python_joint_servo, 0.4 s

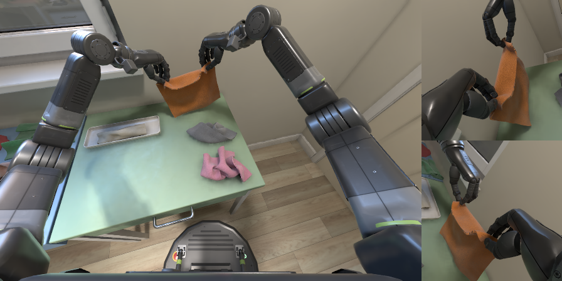R joints 83 15 -49 66 76 -62 -17, 665 13 1003, 18 28 -94, 53 78 33, 3, tips 19 42 122, 21 60 125, 4 60 125, -13 57 122, -28 59 110. L joints 67 35 -33 88 67 -70 -10, 635 176 966, 23 -17 -96, -72 63 -29, 0, tips 14 -42 122, 21 -56 125, 4 -57 124, -13 -52 122, -28 -55 109. Torso joints 215. Base. Head 0 48. Camera 131 1 1290, 57 0 -82, 0 -100 0
right.servo_j([1.457, 0.254, -0.859, 1.144, 1.330, -1.090, -0.299])
right.gripper.move(0.003)
right.move_thumb(0.019, 0.042, 0.122)
right.move_index(0.021, 0.060, 0.125)
right.move_middle(0.004, 0.060, 0.125)
right.move_ring(-0.013, 0.057, 0.122)
right.move_little(-0.028, 0.059, 0.110)
left.servo_j([1.165, 0.612, -0.575, 1.530, 1.165, -1.224, -0.178])
left.gripper.move(0.000)
left.move_thumb(0.014, -0.042, 0.122)
left.move_index(0.021, -0.056, 0.125)
left.move_middle(0.004, -0.057, 0.124)
left.move_ring(-0.013, -0.052, 0.122)
left.move_little(-0.028, -0.055, 0.109)
torso.move(0.215)
base.move(0.000, 0.000, 0.000)
head.move(0.001, 0.837)

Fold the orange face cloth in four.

right.servo_j([1.491, 0.268, -0.846, 1.168, 1.378, -1.082, -0.303])
right.gripper.move(0.000)
right.move_thumb(0.017, 0.052, 0.119)
right.move_index(0.021, 0.052, 0.123)
right.move_middle(0.005, 0.057, 0.123)
right.move_little(-0.027, 0.059, 0.110)
left.servo_j([1.177, 0.671, -0.521, 1.659, 1.124, -1.253, -0.003])
left.move_thumb(0.017, -0.052, 0.118)
left.move_index(0.021, -0.049, 0.122)
left.move_middle(0.004, -0.054, 0.123)
left.move_little(-0.028, -0.054, 0.109)
head.move(0.003, 0.837)
